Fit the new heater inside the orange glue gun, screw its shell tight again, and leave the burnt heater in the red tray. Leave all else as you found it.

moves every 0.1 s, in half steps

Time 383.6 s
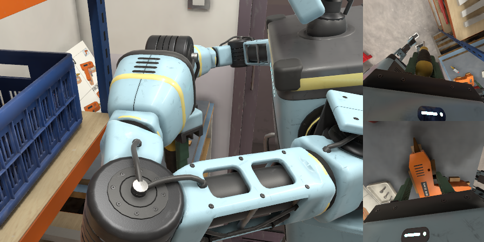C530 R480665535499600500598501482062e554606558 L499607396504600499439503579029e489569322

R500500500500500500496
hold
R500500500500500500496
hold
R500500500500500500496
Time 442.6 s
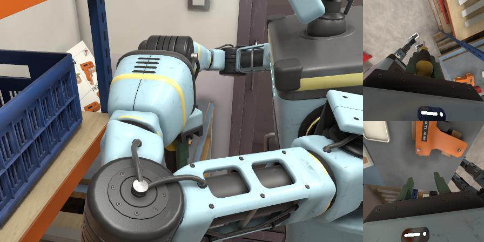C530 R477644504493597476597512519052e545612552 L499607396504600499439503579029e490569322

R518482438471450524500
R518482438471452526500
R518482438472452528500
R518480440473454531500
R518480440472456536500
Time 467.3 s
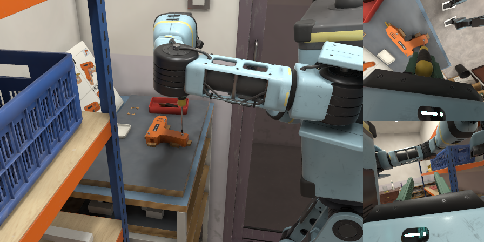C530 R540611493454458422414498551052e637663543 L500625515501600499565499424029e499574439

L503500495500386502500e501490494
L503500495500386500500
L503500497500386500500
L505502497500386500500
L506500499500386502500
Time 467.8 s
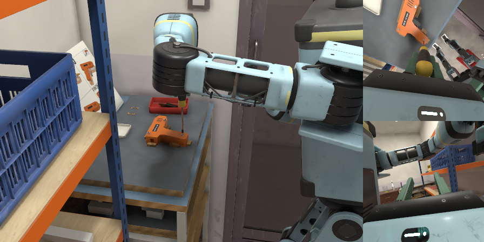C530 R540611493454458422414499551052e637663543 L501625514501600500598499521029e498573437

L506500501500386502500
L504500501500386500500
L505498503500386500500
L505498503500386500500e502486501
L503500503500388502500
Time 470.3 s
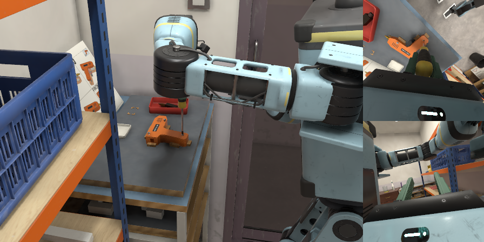C530 R540611493454458422414499551052e637663543 L500627515500600499518499402029e499575439

L501502506498614500500
L501502506498616500500
L503502503500616500500
L502502501500616500500e502496500
L504502501500614500500
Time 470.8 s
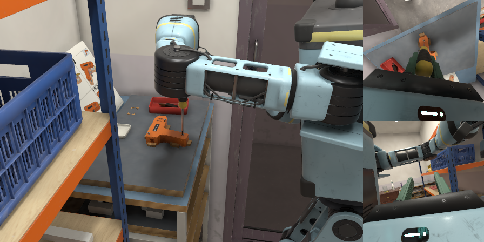C530 R540611493454458422414498551052e637663543 L501627516499600499421499439029e499575440

L504502501500606500500
L502502501500566500500
L500502500500524500500
hold
hold
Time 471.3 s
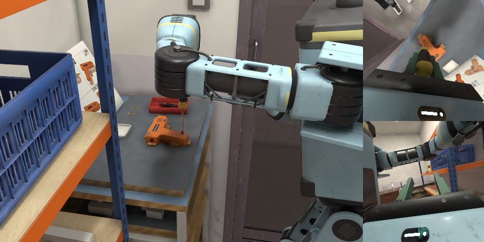C530 R540611493454458422414499551052e637662543 L501627516499600500403499475029e499576440

L500494500500494500500
L500488500500480500500
L498488500500442500500
L496496501500406500500
L496500499500390502500
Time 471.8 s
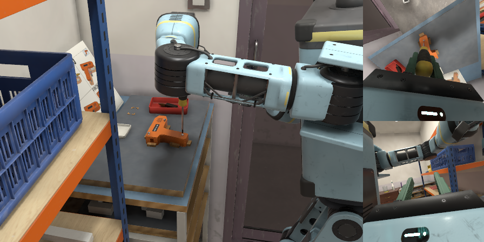C530 R540611493454458422414498551052e637662543 L501625517499600499428499431029e499575440

L495500497500388502500
L495500495500386500500
L497500495500388500500
L499500496500386500500e499490494
L499498496500386502500
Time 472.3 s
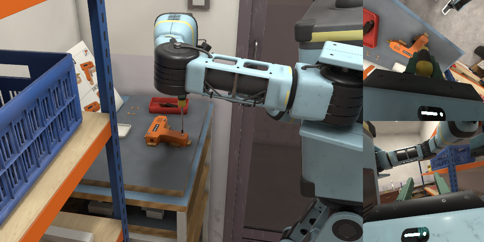C530 R540611493454458422414499551052e637662543 L500626515501600499527499404029e499574440

L501498496500386502500
L503500495500386500500
L501500496500388500500
L501500496500386502500
L503500497500388502500
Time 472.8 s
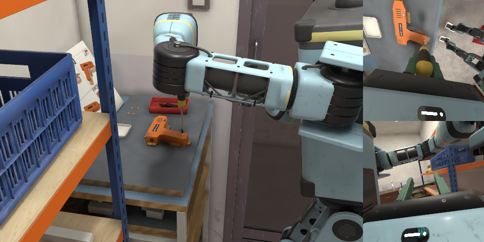C530 R540611493454458422414498551052e637663543 L500625514501600499595499468029e499572438

L505500497500386500500
L506500499500386500500
L506500501500386502500e501488496
L504498501500386502500
L504498501500386502500
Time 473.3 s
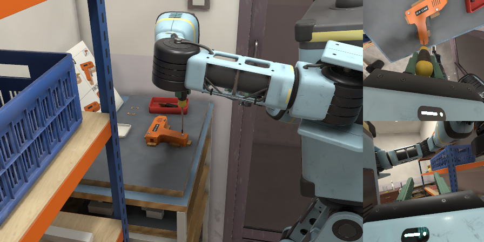C530 R540611493454458422414498551052e637662543 L502625514501600501565499576029e499570437

L505502503500386500500
L503500505500386500500
L503498505500386500500
L503500503500394502500
L500508502500436502500e500492502
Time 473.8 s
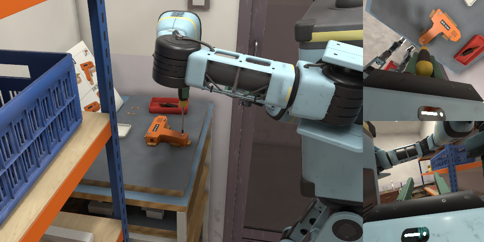C530 R540611493454458422414499551052e637662543 L503626515499600501471499596029e499569438

L500514500500486500500
L500510498500544498500
L499504496500590498500
L497504495500612498500
L497504495500616498500
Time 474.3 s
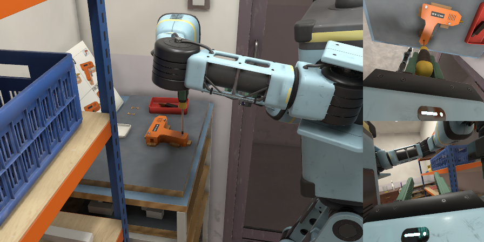C530 R540611493454458422414498551052e637663543 L502627515500600501523499597029e499570437

L497504497500616498500
L495504497500616500500
L496504499500616498500
L494504499500616498500
L496504501500616500500e500502502
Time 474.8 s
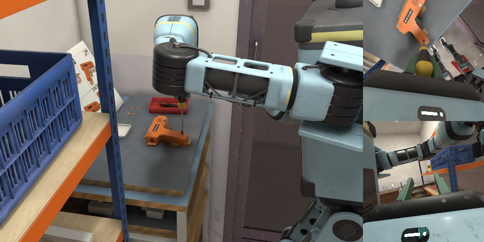C530 R540611493454458422414499551052e637663543 L501627514501600500599499514029e498573437

L496504501500616500500
L497504503500616498500
L495504503500616498500
L497504505500618498500
L499504504500616500500
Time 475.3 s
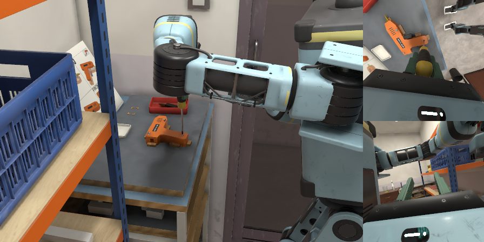C530 R540611493454458422414499551052e637663543 L500627515501600499558499419029e499574439

L499504504500616500500
L499504504500616498500
L501504506500616498500
L503502505500616500500
L505502503500616500500e501498504
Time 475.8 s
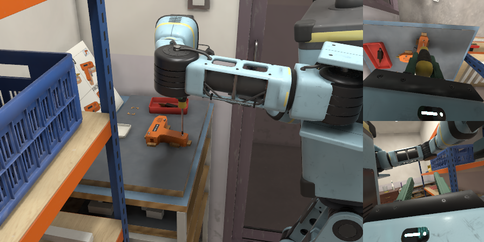C530 R540611493454458422414499551052e637663543 L501627516499600499455499411029e499575440

L505502503500616500500
L504504501500616498500
L504504501500608498500
L502502501500568500500
hold
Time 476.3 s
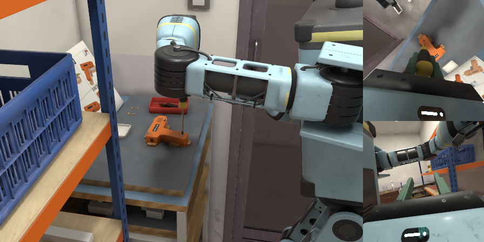C530 R540611493454458422414499551052e637663543 L501627516499600500403499474029e499575440

hold
L500502500500500500500
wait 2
L500496500500494500500
L498488500500482500500
L496488501500444500500
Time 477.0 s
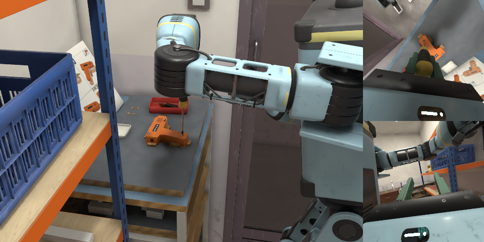C530 R540611493454458422414499551052e637663543 L501626517499600500405499469029e499575440

L496496499500406500500
L495500497500390502500
L495500497500388502500
L495498497500386500500e501490498
L497500495500386500500
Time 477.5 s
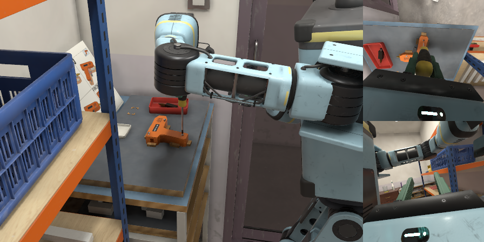C530 R540611493454458422414498551052e637663543 L500626516500600499464499407029e499574440

L499498496500388502500
L501502496500386502500
L501500496500386502500
L501500494502388500500
L501500496502386500500
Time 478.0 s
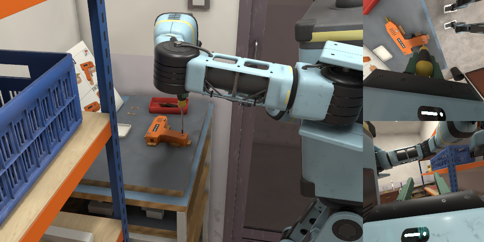C530 R540611493454458422414499551052e637662543 L500626515501600499572499431029e499573438

L503500495500386500500
L505500497500386500500e499486496
L505498497500386500500
L504498499500386502500
L504500501500386502500
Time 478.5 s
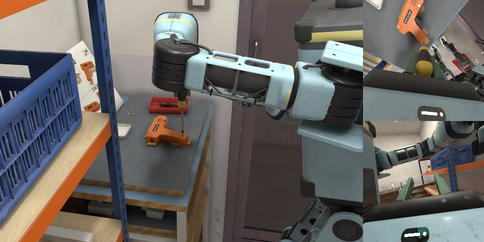C530 R540611493454458422414499551052e637663543 L501625514501600501595499531029e499570437

L504500501500386500500
L505500503500388500500
L505500503500388500500
L505500503500386500500
L503498503500386500500
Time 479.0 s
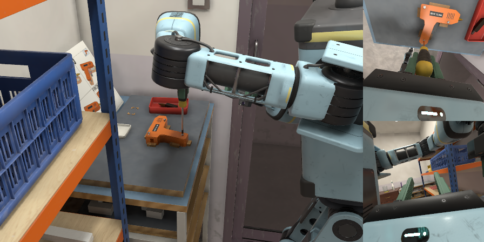C530 R540611493454458422414498551052e637663543 L502626514500600501517499599029e499569437

L501500506500394500500e504484507
L501508504500434500500
L500514500498486500500
L499510496500546500500
L499504496500592500500
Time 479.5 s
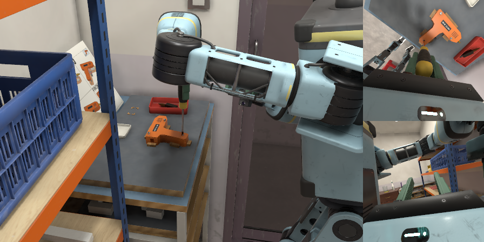C530 R540611493454458422414498551052e637663543 L503627515500600501482499598029e499568438

L497504495500610500500
L497504495500616498500
L495504497500616498500
L495504497500616500500
L496504499500616500500
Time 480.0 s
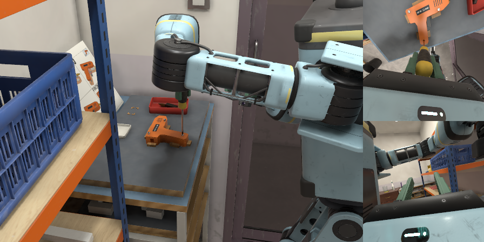C530 R540611493454458422414499551052e637663543 L502627514501600501577499564029e499571437

L494504499500616500500
L494504501500618498500
L494504501500618498500
L497504503500618500500e501502504
L497504503500616500500
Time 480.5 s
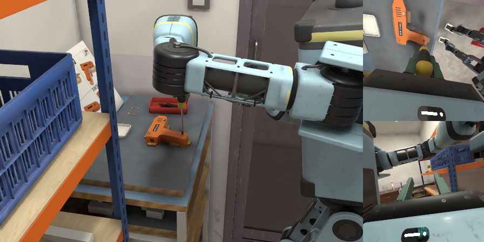C530 R540611493454458422414499551052e637663543 L500627514501600500592499461029e499573438

L497504505500616498500
L497504505500618498500
L499504504500618500500
L501504504500616500500
L501504504500616500500
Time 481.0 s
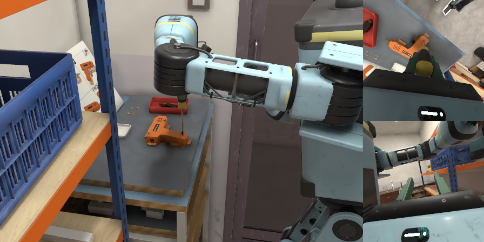C530 R540611493454458422414499551052e637663543 L500627516500600499508499400029e499574440

L501504504500616498500
L503504503500618498500
L505504503500618500500
L505504503500618500500e500498502
L504504501500608500500
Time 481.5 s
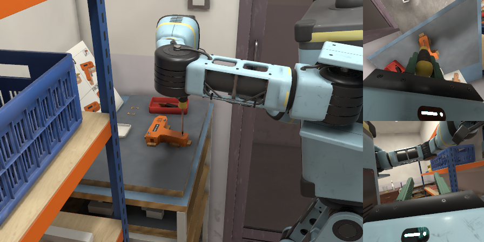C530 R540611493454458422414498551052e637663543 L501627517499600500415499447029e499575440

L502504500500568500500
L500504500500526500500
hold
hold
L498496500502496501500
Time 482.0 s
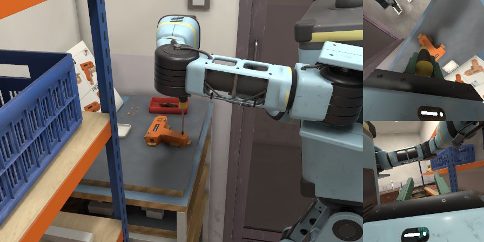C530 R540611493454458422414498551052e637663543 L502627517499600500403499475029e499575440

L498488500502482501500
L496488501502444501500
L496494499502408501500
L495500497500390502500
L495500497500386500500
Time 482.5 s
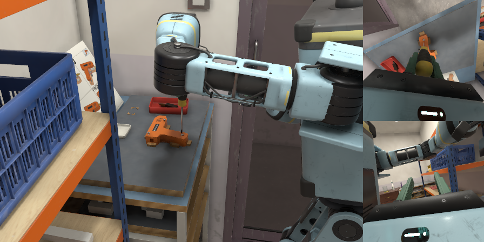C530 R540611493454458422414498551052e637663543 L501626516497600500436498423029e499573440

L497500497500388500500
L497500497500386500500
L499500494500386502500e501490498
L499500494500386502500
L501500494502386500500
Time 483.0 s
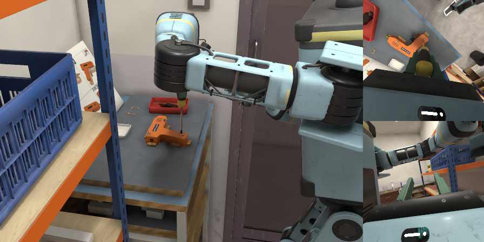C530 R540611493454458422414498551052e637662543 L500625515498600498538499407029e499572440

L501502496502388500500
L503500495500386502500
L503498495500388500500
L505498497500388500500
L505500497500386500500e500488498
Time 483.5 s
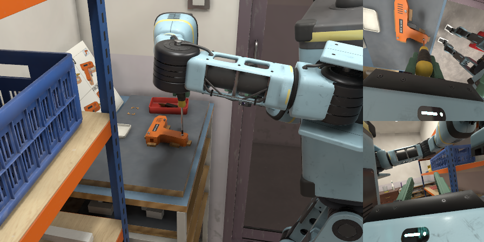C530 R540611493454458422414498551052e637662543 L501626514501600498599499488029e499572438

L506500499500386502500
L504500501500386500500
L504500501500386500500
L504500501500386500500
L505500503500386502500
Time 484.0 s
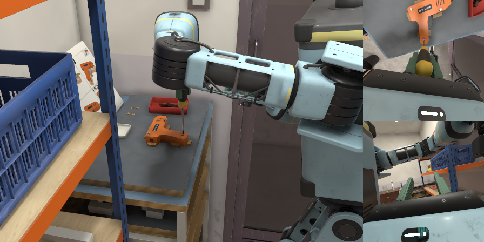C530 R540611493454458422414498551052e637663543 L502626514502600500566498575029e499569437

L503500505499386502500
L503500505500386500500
L503500505500394500500e502486501
L500506502500434500500
L500512502500484500500
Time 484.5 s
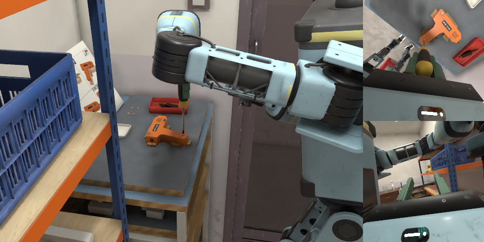C530 R540611493454458422414499551052e637663543 L503626515501600502468499595029e499567438

L500512498500536500500
L499510496500576500500
L497510495500592498500
L497510495500596498500
L497510495500596498500
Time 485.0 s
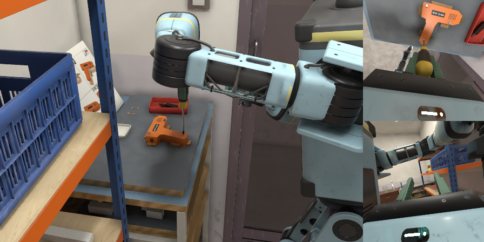C530 R540611493454458422414499551052e637663543 L502626515502600501530498595029e499569437

L497510495500596500500
L495510495498596500500
L495510497498590500500
L495510497498556500500
hold
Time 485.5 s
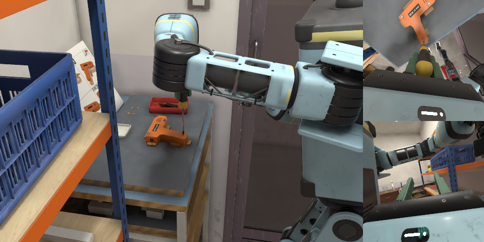C530 R541611493454458422414499551052e637663543 L502626514502600500588498548029e499571438

L498510499498504500500
hold
hold
L497510497498526500500
L495512497498552500500
